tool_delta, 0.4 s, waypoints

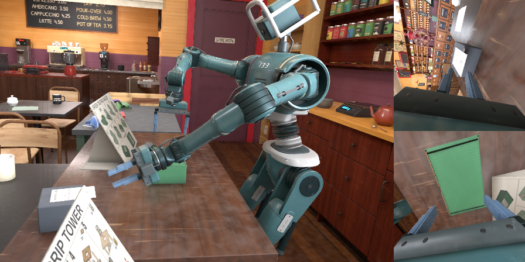R -92 288 1179, -7 100 1, -99 -7 -14, 110. L -220 352 810, -87 34 -35, 32 94 12, 30. Base. Camera 462, 1 24 97, 100 -6 0

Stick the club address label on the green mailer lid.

R500500500 L501513553522500500500 B500500500
